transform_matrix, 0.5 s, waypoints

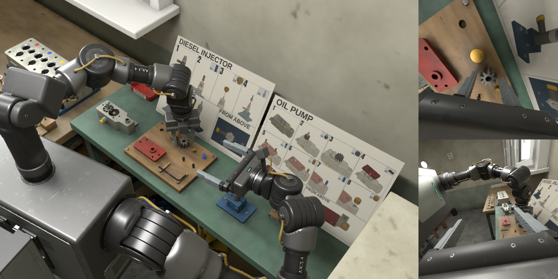R 381 -235 295, 11 99 -7, 99 -11 2, 110. L 585 -3 51, 0 0 -100, 61 -79 0, 50. Camera -276 -589 1191, 59 33 -74, 48 -88 -1
right matrix: -0.017 0.994 0.111 0.381 0.073 -0.110 0.991 -0.235 0.997 0.025 -0.071 0.295; gripper: 0.110
left matrix: 0.790 0.613 0.005 0.585 0.613 -0.790 0.002 -0.003 0.005 0.001 -1.000 0.051; gripper: 0.050

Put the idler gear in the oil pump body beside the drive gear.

right matrix: -0.017 0.994 0.112 0.381 0.073 -0.110 0.991 -0.235 0.997 0.025 -0.071 0.295
left matrix: 0.790 0.613 0.000 0.586 0.613 -0.790 -0.001 -0.003 0.000 0.001 -1.000 0.050; gripper: 0.013
